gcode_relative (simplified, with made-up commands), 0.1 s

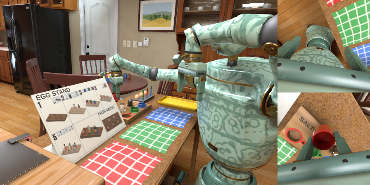R 500 -513 914, 1 -1 -100, 15 -99 1, 50. L 348 13 1063, 0 0 -100, 0 -100 0, 110. Base. Camera 788 571 1252, -37 -89 -28, -93 37 4

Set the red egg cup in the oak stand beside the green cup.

T1 G91 G1 X-5.2 Y18.8 Z-0.1 A0.0 B0.0 C0.0 S46.9
